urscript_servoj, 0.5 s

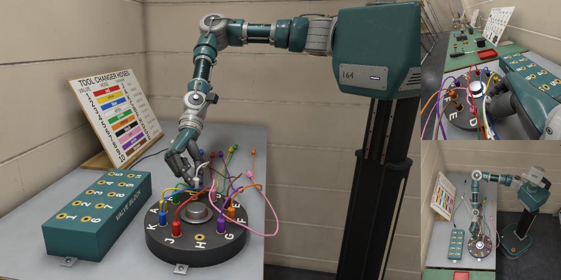R joints 97 48 -134 102 -15 -2 155, 540 -74 85, -12 61 -78, 98 20 0, 3, tips 13 33 125, 16 57 126, 7 45 62, -11 44 55, -22 42 51. Torso joints 778. Base. Camera 808 504 404, -45 -83 -32, -88 47 1
servoj([1.6911, 0.8390, -2.3412, 1.7773, -0.2621, -0.0313, 2.7062])
rq_move(246)
set_thumb([0.013, 0.033, 0.125])
set_index([0.016, 0.057, 0.126])
set_middle([0.007, 0.045, 0.062])
set_ring([-0.011, 0.044, 0.055])
set_little([-0.022, 0.042, 0.051])
set_torso([0.778])
set_base([0.000, 0.000, 0.0000])

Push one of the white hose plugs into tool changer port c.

servoj([1.6905, 0.8386, -2.3474, 1.7874, -0.2521, -0.0601, 2.7098])
rq_move(255)
set_thumb([0.016, 0.049, 0.120])
set_index([0.019, 0.040, 0.120])
set_ring([-0.010, 0.043, 0.056])
set_little([-0.021, 0.042, 0.051])
set_base([0.000, 0.000, 0.0001])
